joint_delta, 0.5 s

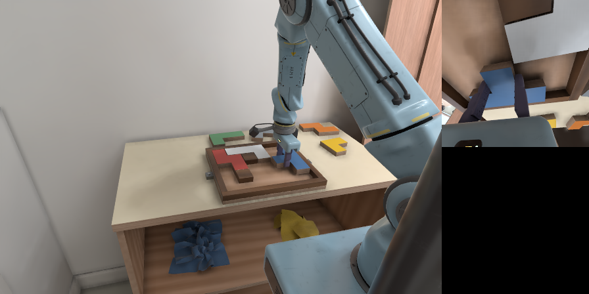R joints -24 42 -26 117 29 34 51, 514 35 37, 0 0 -100, 100 2 0, 43. Torso joints 506. Base. Camera -167 383 486, 85 -19 -49, -22 -98 0

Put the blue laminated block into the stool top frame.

R507507506497506494495487 B500500500
